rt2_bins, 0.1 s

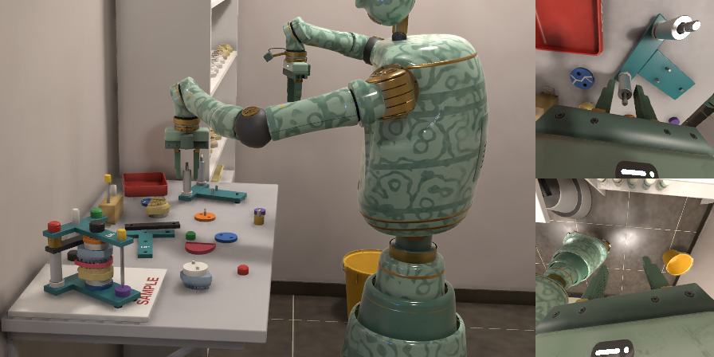R 413 -355 1047, 0 1 -100, 48 -88 -1, 60. L 590 138 922, 0 0 -100, -95 -32 0, 33. Base. Camera -66 2020 1486, 22 -94 -28, -97 -24 3

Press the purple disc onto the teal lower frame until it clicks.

0 128 128 128 128 128 128 116 128 128 132 128 128 128 178 128 128 128
